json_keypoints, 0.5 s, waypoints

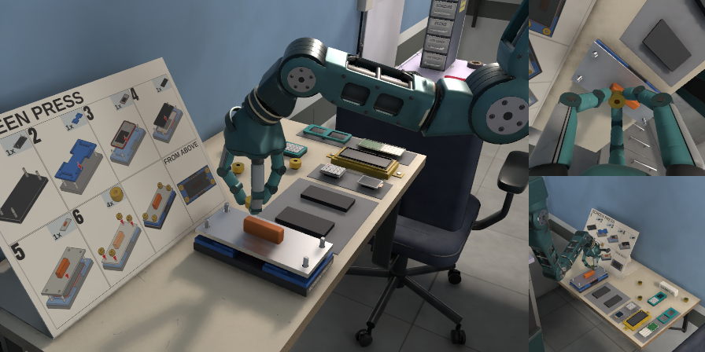R 502 57 942, 0 0 -100, -100 8 0, 21, tips 0 -18 152, 16 9 152, -17 10 152. Base. Camera 275 739 1392, 26 -83 -49, -95 -31 3
{"arm": {"points": [501.7, 56.4, 1062.4, 522.7, 55.3, 942.5, 481.5, 58.4, 942.3], "thumb": [0.0, -18.3, 151.7], "index": [16.2, 9.3, 151.7], "middle": [-17.3, 10.0, 151.7]}, "base": [0.0, 0.0, 0.000]}

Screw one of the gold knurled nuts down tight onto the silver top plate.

{"arm": {"points": [501.6, 56.8, 1062.8, 515.3, 56.2, 942.8, 488.9, 58.3, 942.7], "thumb": [0.0, -12.4, 149.7], "index": [7.5, 3.7, 147.5], "middle": [-10.2, 3.9, 147.7]}, "base": [-38.7, -1.3, 0.065]}
